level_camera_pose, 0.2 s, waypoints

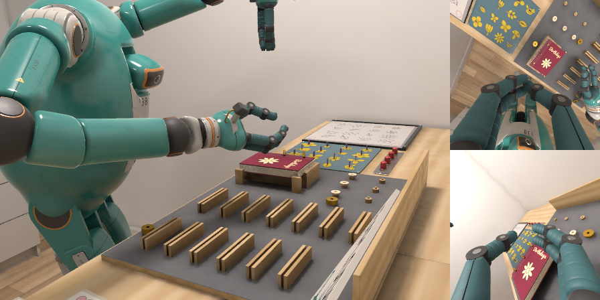R 96 197 911, 87 5 49, 33 68 -65, 24, tips 0 -21 146, 12 20 147, -12 20 147. L 106 38 1136, 0 100 0, 3 0 -100, 0, tips 0 5 145, 12 -3 146, -12 -3 146. Base. Camera 375, -1 26 97, 100 5 0
R524549478587505549533568435024t500500500i500500500m500500500 L526510534500600500503500400000t500500500i500500500m500500500 B500500500

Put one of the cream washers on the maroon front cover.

R524550473579510561546556431024 Lt500499499i500501500m500501500
